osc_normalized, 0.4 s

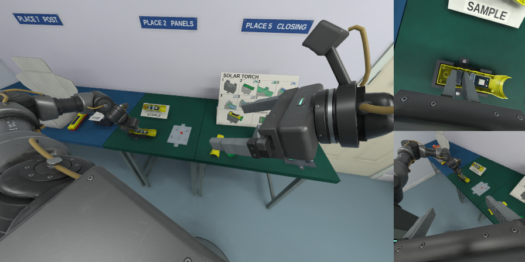R 322 83 1249, 12 81 -57, 99 -12 4, 110. L 434 663 842, 38 15 -91, 37 -93 0, 14. Camera 119 43 1424, 60 37 -71, 52 -85 0

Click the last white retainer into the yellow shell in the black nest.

[0.000, 0.000, 0.000, 0.000, 0.000, 0.000, -1.00, 0.009, -0.001, 0.044, 0.000, 0.000, 0.000, 0.74]
